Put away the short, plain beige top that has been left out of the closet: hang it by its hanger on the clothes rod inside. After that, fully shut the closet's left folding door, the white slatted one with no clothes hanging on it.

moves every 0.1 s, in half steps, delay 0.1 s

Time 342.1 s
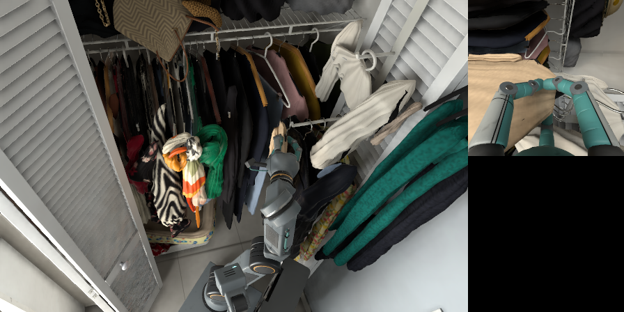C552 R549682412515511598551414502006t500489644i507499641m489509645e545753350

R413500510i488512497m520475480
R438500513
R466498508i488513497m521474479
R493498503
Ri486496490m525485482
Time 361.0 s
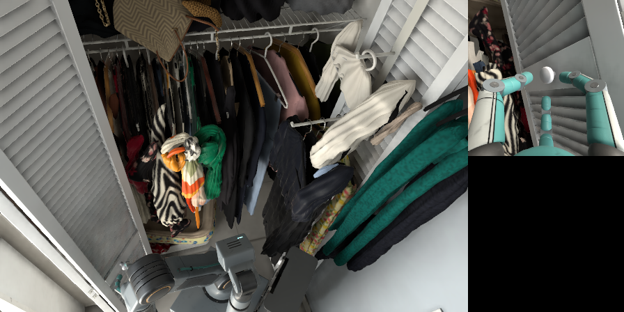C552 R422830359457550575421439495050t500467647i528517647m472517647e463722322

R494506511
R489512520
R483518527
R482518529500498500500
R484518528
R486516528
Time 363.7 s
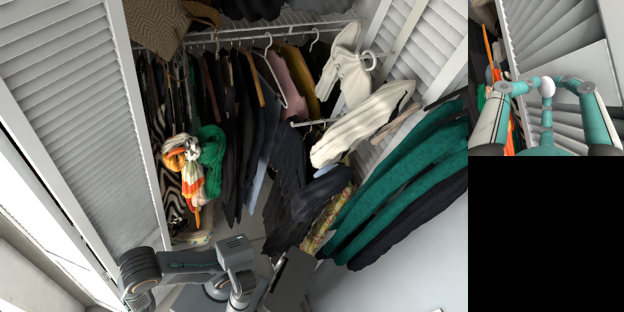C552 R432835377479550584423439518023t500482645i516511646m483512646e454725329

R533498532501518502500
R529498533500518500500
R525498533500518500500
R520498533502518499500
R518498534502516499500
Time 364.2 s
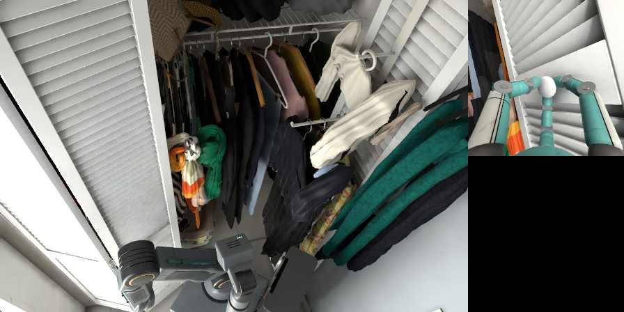C552 R436835383489550586426438526023t500482645i516511646m483512646e453725333

R515498535502516499500
R513498536500516500500
R506498536500518500500t500509496i481487488
R504498535500518500500
R499498535502516499500
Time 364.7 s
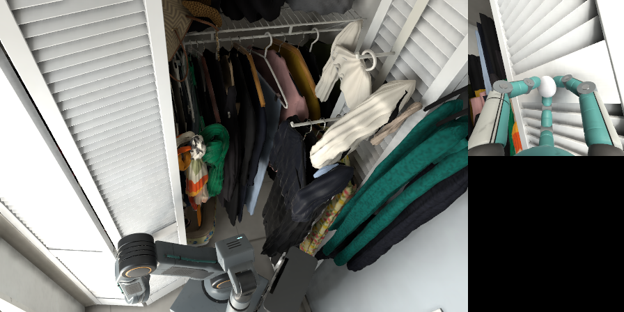C552 R438835390500550586429439536023t500481645i517511646m484511646e451726338

R497498534502514499500m516490491
R493500531503514501500
R493500529501512502500
R492500532
R492498532
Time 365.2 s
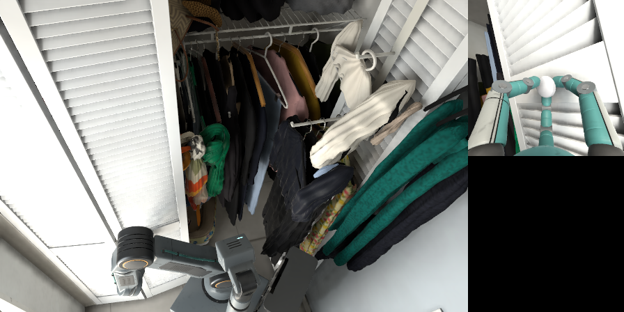C552 R437835395510550586434439543023t500481644i516511646m484511646e449727344

R494498533502500499500
R497498529
R497500529t500513496i483490490m516491491
hold
hold
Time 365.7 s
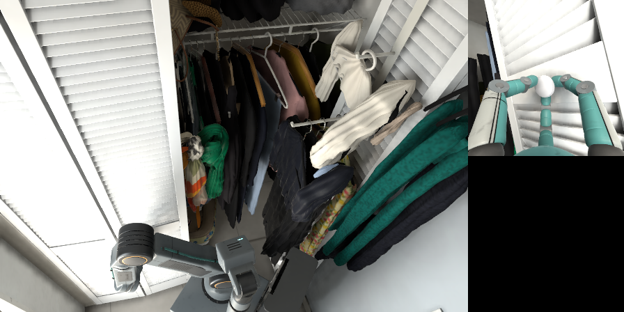C552 R436835398512551585434439545023t500477645i516508645m485508645e448727347

R499502524
R498502522
Rt500519493i486494494m511495495
hold
hold
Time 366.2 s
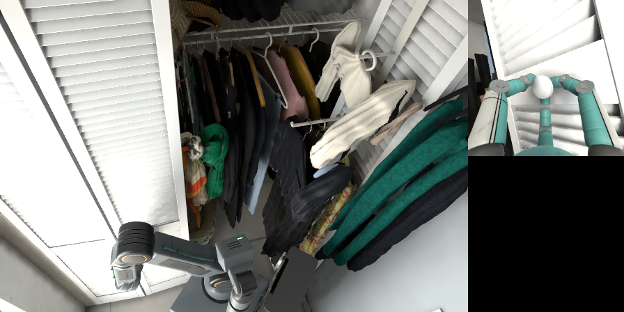C552 R435835399510550586434439544021t500473647i514505643m488505642e448727348

R502502510t500516494i488496495m509496496
R503502507t500506498i495498498m503499498
R502500506t500499500i501500500m499500500
R502500506t500497500i502501500m498501500
Rt500495500i504502501m496502501
Rt500494499i510508503m488508503
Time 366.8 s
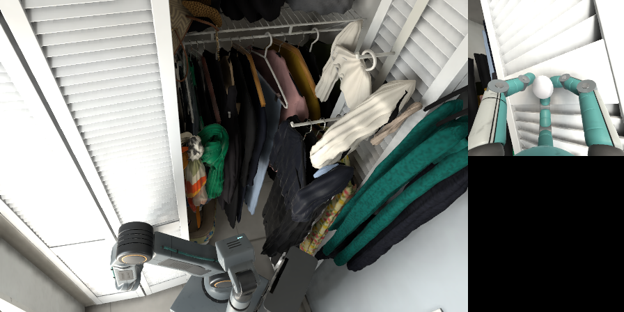C552 R435835399510550586434439543024t500471648i515505642m487505642e448727348

Rt500498499i513511504m484511504
Ri516513505m481513505
Rt500502500i515514505m482514505
Rt500498500i518516505m481516505
Rt500498500i518517505m481517505
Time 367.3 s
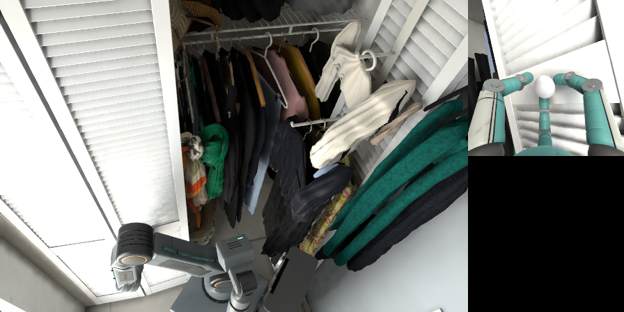C552 R436835399510549586434439543039t500468647i523510643m477510643e448727347

Ri518518505m481518505
Ri518519504m481519504
R496498510t500497500i521521504m479521504
R495488493i521522503m479522503
R494476474t500496500i523523502m477524502
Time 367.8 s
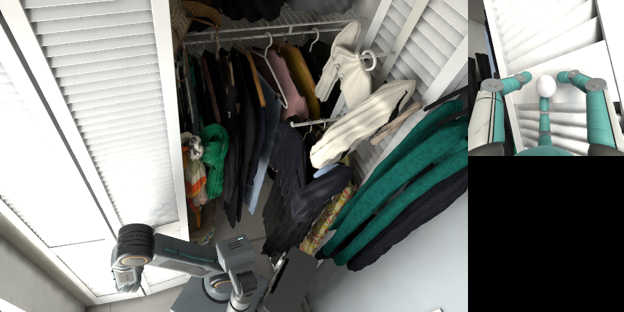C552 R436834398511549586434439543051t500464647i529513645m470513645e448727347

R492464456i520522501m480523501
R492456445t500496500i514518499m485518499
R495454435i503504499m495507499
R496456434i489489500m511489500
R500470452i486485500m515485500
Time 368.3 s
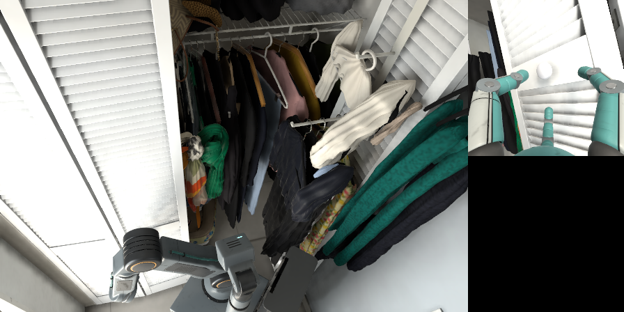C552 R435826387510550586434438543094t500459647i550535647m449536647e454722341

Ri488488500m513487500
hold
R501498502
hold
Rm501499500
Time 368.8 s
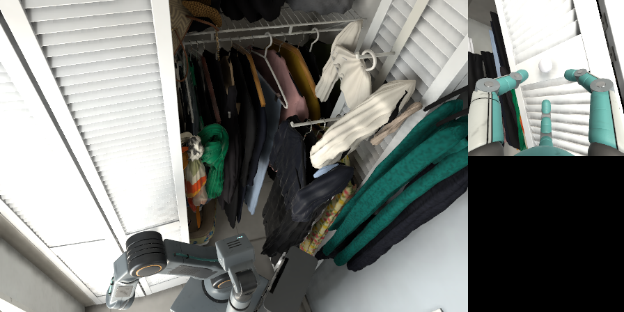C552 R434824382510550586434439543068t500459647i536521647m463521647e458720337

hold
hold
hold
hold
hold
